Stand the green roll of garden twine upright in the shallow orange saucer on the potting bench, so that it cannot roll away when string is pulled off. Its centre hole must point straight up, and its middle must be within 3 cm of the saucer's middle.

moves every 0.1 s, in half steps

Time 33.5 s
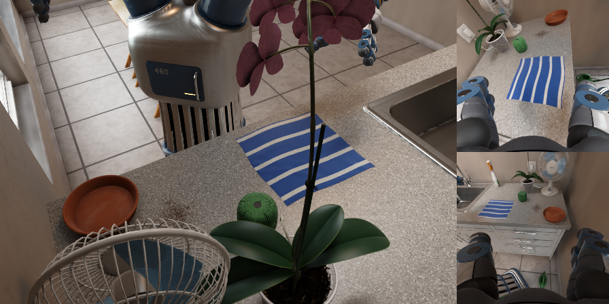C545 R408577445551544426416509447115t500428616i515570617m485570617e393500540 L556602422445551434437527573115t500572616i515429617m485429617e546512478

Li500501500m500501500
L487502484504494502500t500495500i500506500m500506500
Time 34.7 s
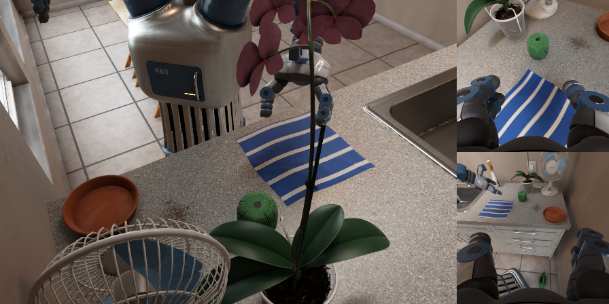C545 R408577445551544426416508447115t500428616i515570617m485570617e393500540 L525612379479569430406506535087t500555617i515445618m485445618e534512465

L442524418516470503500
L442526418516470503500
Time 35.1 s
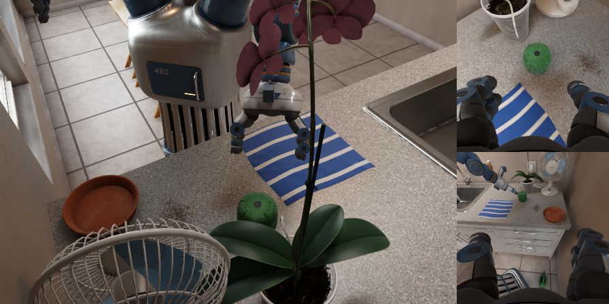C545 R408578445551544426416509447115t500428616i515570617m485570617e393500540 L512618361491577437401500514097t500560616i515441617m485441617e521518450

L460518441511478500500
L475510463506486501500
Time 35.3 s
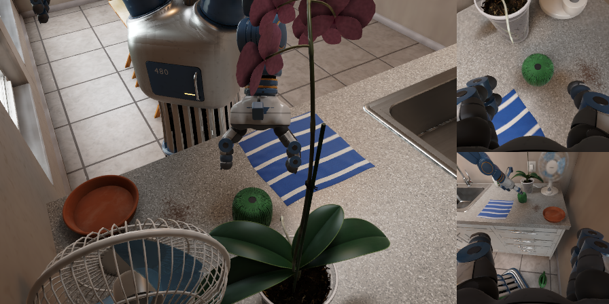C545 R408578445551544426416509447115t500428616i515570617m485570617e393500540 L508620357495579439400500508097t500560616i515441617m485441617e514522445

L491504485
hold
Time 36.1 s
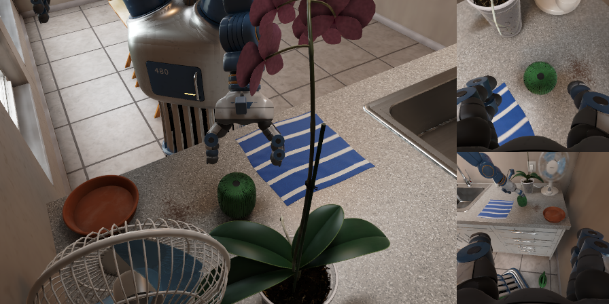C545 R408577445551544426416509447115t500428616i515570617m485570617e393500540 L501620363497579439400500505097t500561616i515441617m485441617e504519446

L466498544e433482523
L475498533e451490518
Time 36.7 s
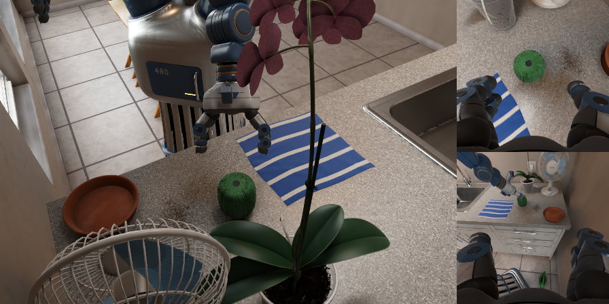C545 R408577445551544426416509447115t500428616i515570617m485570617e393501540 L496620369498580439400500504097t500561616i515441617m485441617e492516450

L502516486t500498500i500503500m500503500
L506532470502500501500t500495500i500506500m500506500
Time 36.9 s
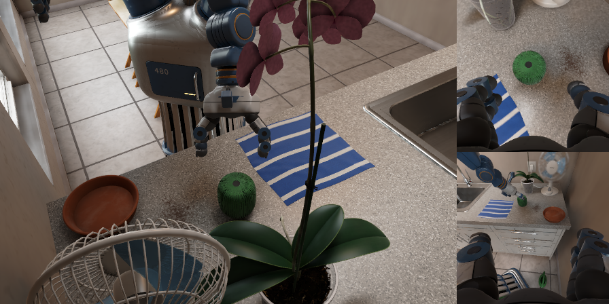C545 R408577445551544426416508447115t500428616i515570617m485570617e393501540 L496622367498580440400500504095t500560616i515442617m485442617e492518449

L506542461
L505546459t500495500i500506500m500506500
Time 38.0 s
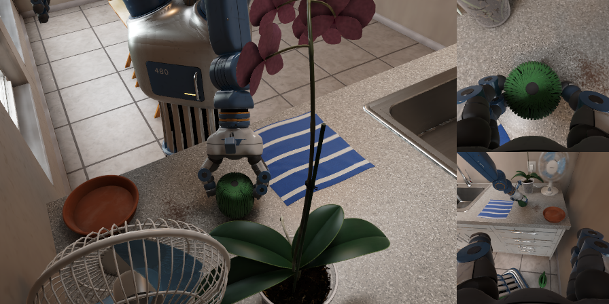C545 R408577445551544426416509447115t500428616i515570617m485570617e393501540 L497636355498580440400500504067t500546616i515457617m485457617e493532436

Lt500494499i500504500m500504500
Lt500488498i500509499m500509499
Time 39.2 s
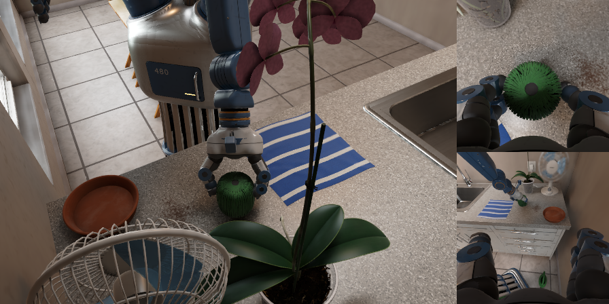C545 R408578445551544426416509447115t500428616i515570617m485570617e393501540 L496634355498580440400500504064t500544616i515458617m485458617e494531437

L456438501500510500500
L434442502500518500500
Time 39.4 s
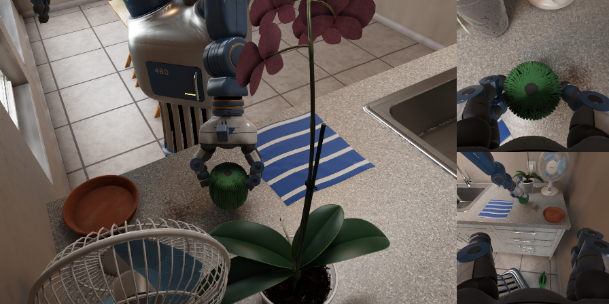C545 R408577445551544426416509447115t500428616i515570617m485570617e393501540 L492627355496580440400500507064t500544616i515458617m485458617e496526440

L418454499500520500500
L409468498500520500500
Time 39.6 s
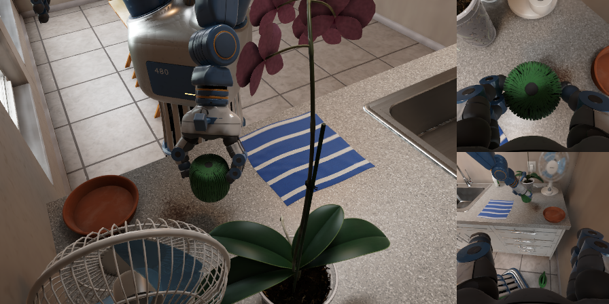C545 R408577445551544426416509447115t500428616i515570617m485570617e393501540 L483622355491580441401500515064t500544616i515458617m485458617e498524442

L404478500500520500500
L404484500499520502500e485506495
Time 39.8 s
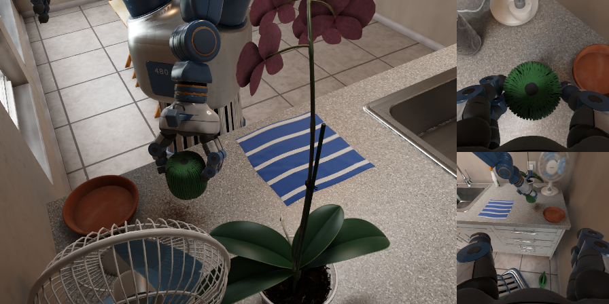C545 R408578445551544426416509447115t500428616i515570617m485570617e393501540 L472619355487580442403500523064t500544616i515458617m485458617e498524442

L402492501499520502500e478514490
L402500501500522500500e478520486
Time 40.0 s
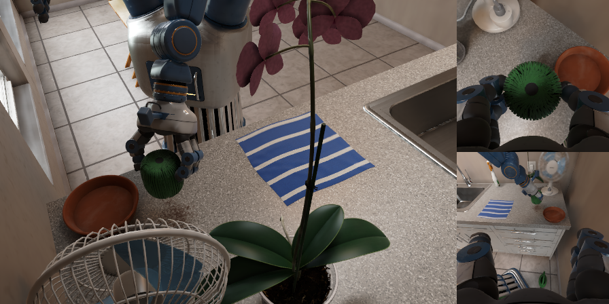C545 R408577445551544426416509447115t500428616i515570617m485570617e393501540 L461619355482580443405500530064t500544616i515458617m485458617e495525441

L404504500500522500500
L404508500500520500500
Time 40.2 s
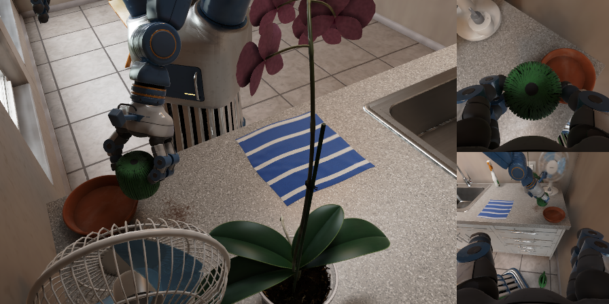C545 R408577445551544426416509447115t500428616i515570617m485570617e393500540 L450619355477580445408500538064t500544616i515458617m485458617e493528439

L409514500500518500500
L415520500499518502500
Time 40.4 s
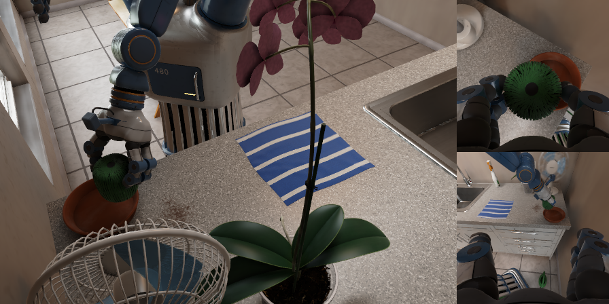C545 R408578445551544426416509447115t500428616i515570617m485570617e393500540 L440621355474580447410500545064t500544616i515458617m485458617e490532436

L436524501499512502500
L461526500500506500500
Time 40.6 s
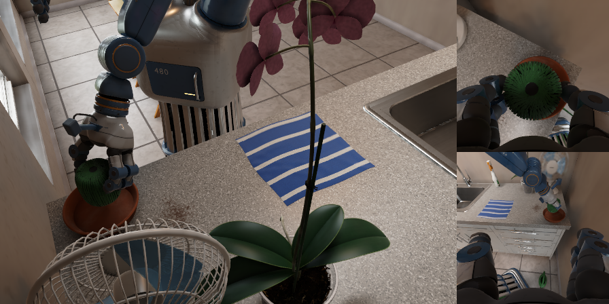C545 R408578445551544426416509447115t500428616i515570617m485570617e393500540 L433624355471580448413500549064t500544616i515458617m485458617e487536434

L482514501
hold
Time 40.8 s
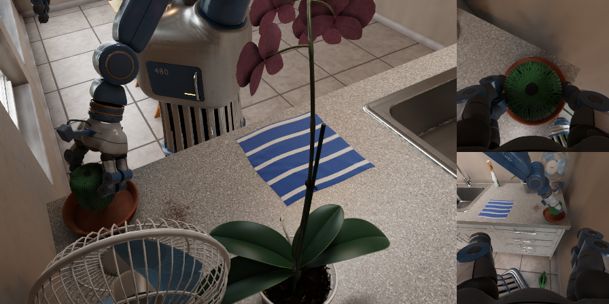C545 R408578445551544426416509447115t500428616i515570617m485570617e393500540 L430626355470580448413500550064t500544616i515458617m485458617e485538434

L502498501
hold
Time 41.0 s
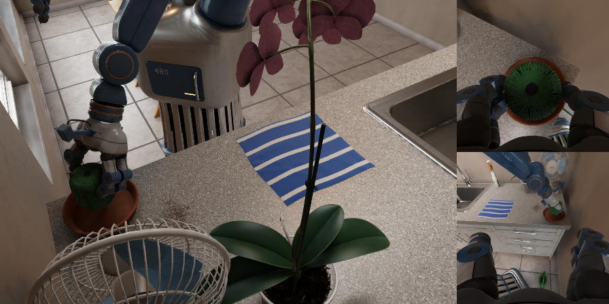C545 R408577445551544426416509447115t500428616i515570617m485570617e393500540 L430626355470580448413500550064t500544616i515458617m485458617e485538434

hold
hold
L499514502
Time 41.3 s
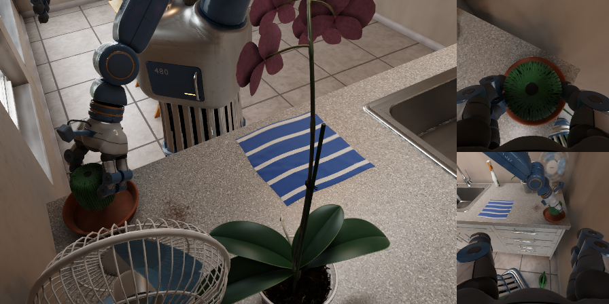C545 R408578445551544426416509447115t500428616i515570617m485570617e393500540 L430626355470580448413500550064t500544616i515458617m485458617e485538434

L499528502
L499530502
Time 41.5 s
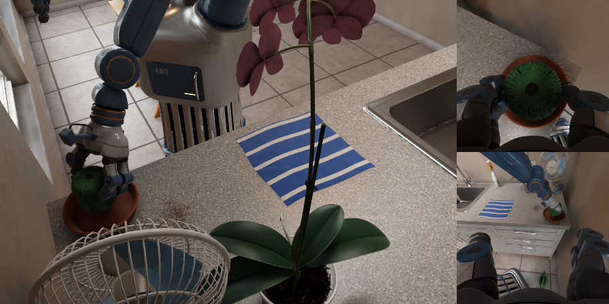C545 R408577445551544426416509447115t500428616i515570617m485570617e393500540 L430629355470580448413500550064t500544616i515458617m485458617e484540433

L500528500
L500520500
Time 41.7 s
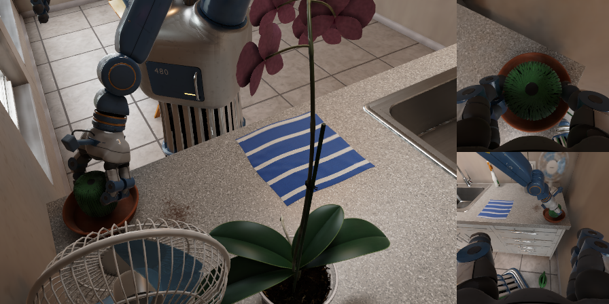C545 R408578445551544426416509447115t500428616i515570617m485570617e393500540 L430632355470580448413500550064t500544616i515458617m485458617e483542432

L502514501
L502506501
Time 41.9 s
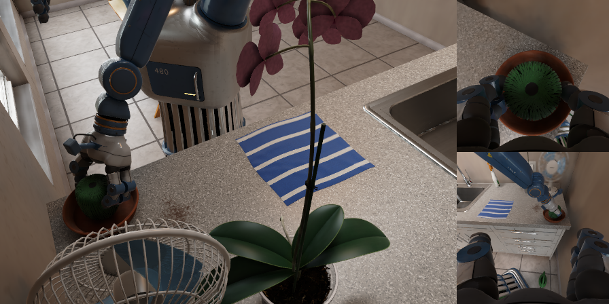C545 R408577445551544426416509447115t500428616i515570617m485570617e393500540 L430634355470580448413500550064t500544616i515458617m485458617e482543432

hold
Li498514497
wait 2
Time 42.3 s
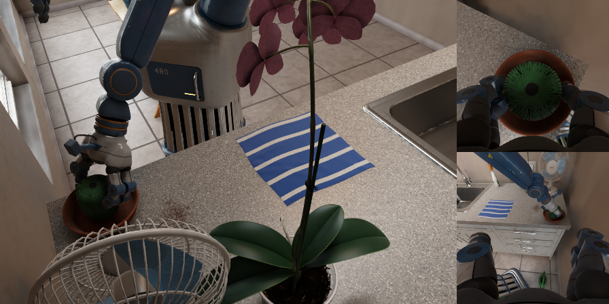C545 R408577445551544426416509447115t500428616i515570617m485570617e393500540 L430634355470580448413500550063t500544616i515458617m485458617e482543432

hold
L500502500
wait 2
L501504503t500488498i499511498m501511498
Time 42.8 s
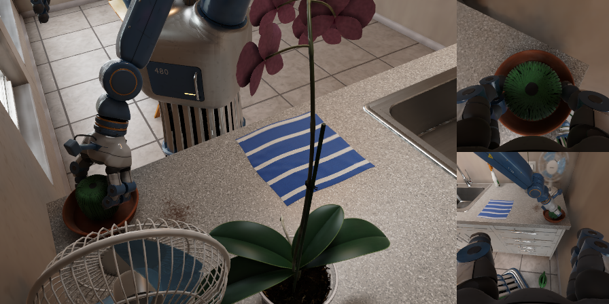C545 R408577445551544426416509447115t500428616i515570617m485570617e393500540 L430634355470580448413500550064t500544616i515458617m485458617e482543432

Lt500496500i500504500m500504500
Lt500501500i500499500m500499500
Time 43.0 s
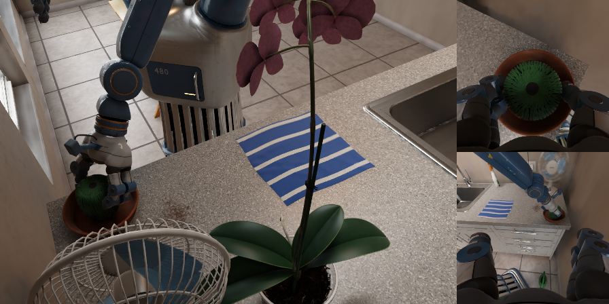C545 R408577445551544426416509447115t500428616i515570617m485570617e393500540 L430634355470580448413500550065t500545616i516458617m485458617e482543432

L500502500t500501500
L500500500t500501500i499498500m499498500
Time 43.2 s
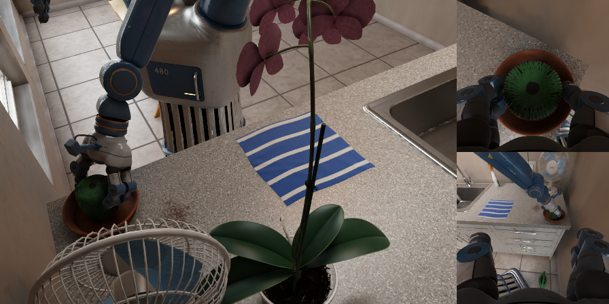C545 R408578445551544426416509447115t500428616i515570617m485570617e393500540 L430634355470580448413500550067t500546616i516457617m485457617e482543432

L501494503t500502500i499498500m500498500
L506478511t500505500i499494500m500494500
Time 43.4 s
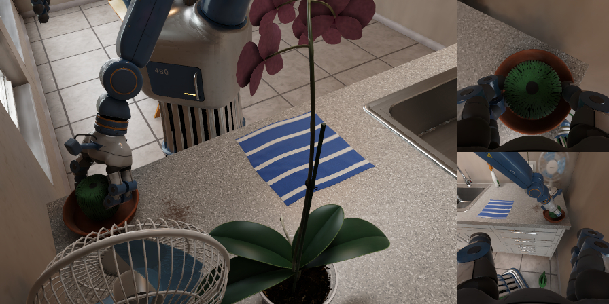C545 R408578445551544426416509447115t500428616i515570617m485570617e393500540 L430634355470580448413500550069t500547616i515456617m485456617e482542432

L511458520499500502500t500511500i499488500m500489500e506458522
L516436529t500515500i500484500m500484500
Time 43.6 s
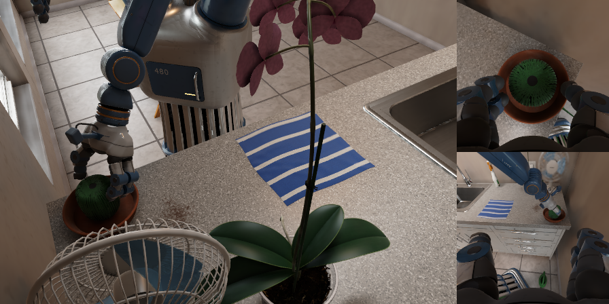C545 R408578445551544426416509447115t500428616i515570617m485570617e393501540 L432628358470580448413500550081t500553616i515449618m485450618e483538435

L521420537t500517500i500483500m500485500
L522412540t500515501i500483500m500482500
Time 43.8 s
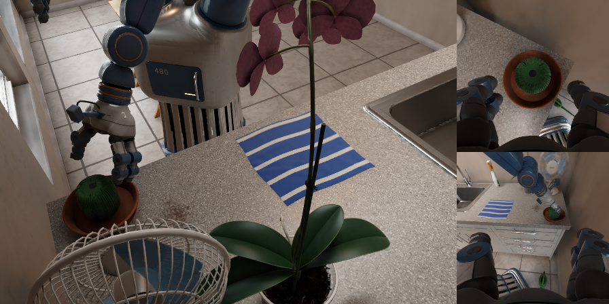C545 R408577445551544426416509447115t500428616i515570617m485570617e393501540 L434619362469580448413499550101t500563616i515439618m485440618e486530439

L521414537t500511499
L518426529t500506499
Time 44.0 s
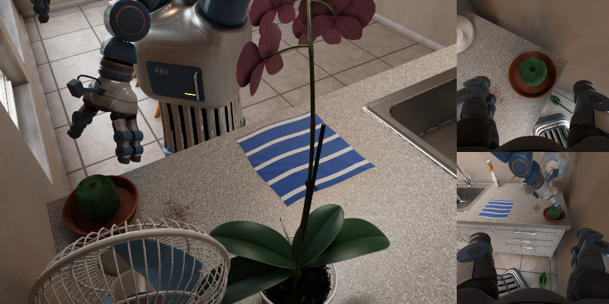C545 R408577445551544426416509447115t500428616i515570617m485570617e393501540 L437609366469580448413499550115t500570616i515430618m485430618e491523444

L513444521
L507470509
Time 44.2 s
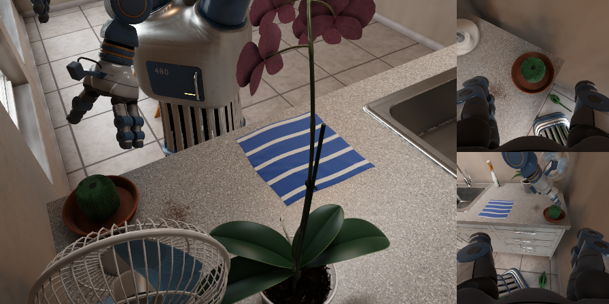C545 R408577445551544426416509447115t500428616i515570617m485570617e393501540 L438604368469580448413500550115t500572615i515430618m485429618e495519447

hold
L500500500
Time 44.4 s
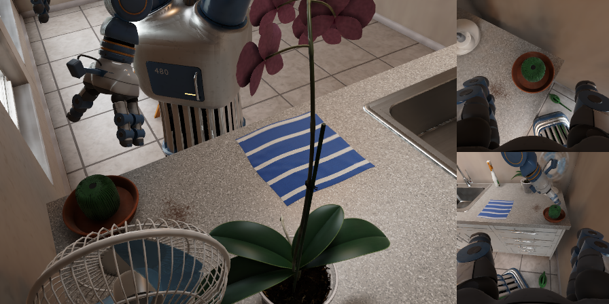C545 R408578445551544426416509447115t500428616i515570617m485570617e393501540 L438604368470580448413500550115t500572615i515430618m485429618e495519447

hold
hold
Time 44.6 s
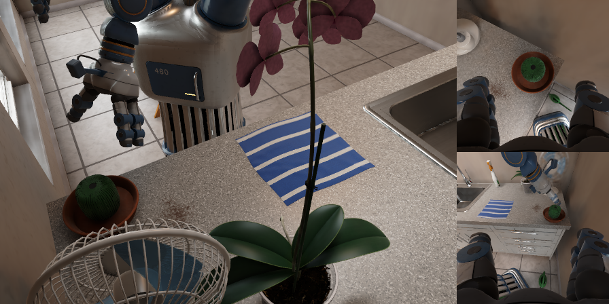C545 R408578445551544426416509447115t500428616i515570617m485570617e393501540 L438604368470580448413499550115t500572615i515430618m485429618e495519447

hold
hold
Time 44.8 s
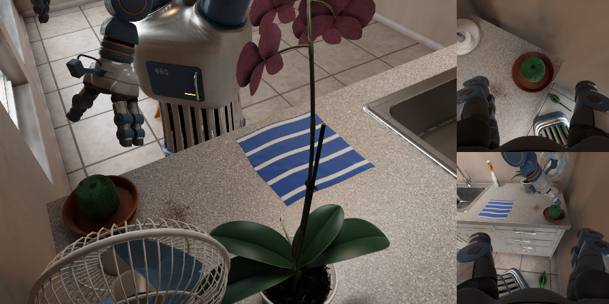C545 R408577445551544426416509447115t500428616i515570617m485570617e393501540 L438604368470580448413499550115t500572615i515430618m485429618e495519447

hold
hold
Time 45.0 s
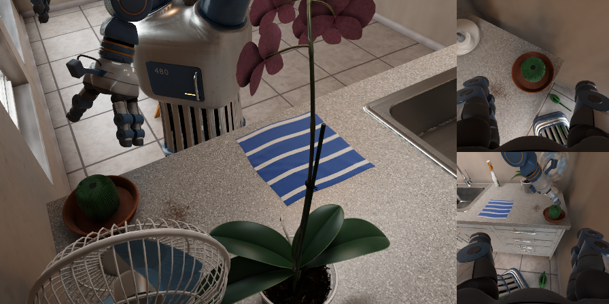C545 R408577445551544426416509447115t500428616i515570617m485570617e393501540 L438604368470580448413499550115t500572615i515430618m485429618e495519447

hold
hold
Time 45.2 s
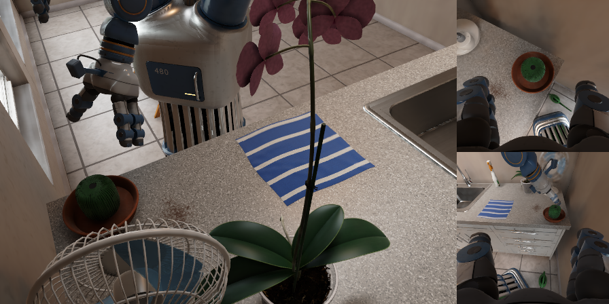C545 R408577445551544426416509447115t500428616i515570617m485570617e393501540 L438604368470580448413499550115t500572615i515430618m485429618e495519447

done
